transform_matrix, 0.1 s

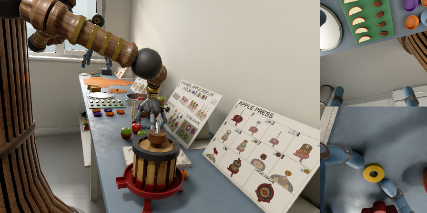R 569 201 0, 0 0 -100, -100 1 0, 47, tips 0 -33 163, 146 0 157, 0 33 162, -144 0 159. L 216 602 286, 0 0 -100, 71 -71 0, 195, tips 0 110 179, 110 0 179, 0 -110 179, -110 0 179. Base. Camera 451 -978 479, 13 95 -28, 99 -11 9
right matrix: -0.012 -1.000 0.004 0.569 -1.000 0.012 0.002 0.201 -0.002 -0.004 -1.000 0.000; gripper: 0.047; thumb: 0.000 -0.033 0.163; index: 0.146 0.000 0.157; middle: 0.000 0.033 0.162; ring: -0.144 0.000 0.159
left matrix: 0.708 0.706 0.004 0.216 0.706 -0.708 -0.001 0.602 0.002 0.004 -1.000 0.286; gripper: 0.195; thumb: 0.000 0.110 0.179; index: 0.110 0.000 0.179; middle: 0.000 -0.110 0.179; ring: -0.110 0.000 0.179
base: 0.000 0.000 0.000

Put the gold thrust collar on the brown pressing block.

right matrix: -0.012 -1.000 0.005 0.570 -1.000 0.012 0.001 0.201 -0.001 -0.005 -1.000 -0.001; gripper: 0.042; thumb: 0.000 -0.029 0.163; middle: 0.000 0.029 0.162; ring: -0.147 0.000 0.157
left matrix: 0.708 0.706 0.004 0.216 0.706 -0.708 -0.002 0.602 0.002 0.004 -1.000 0.286
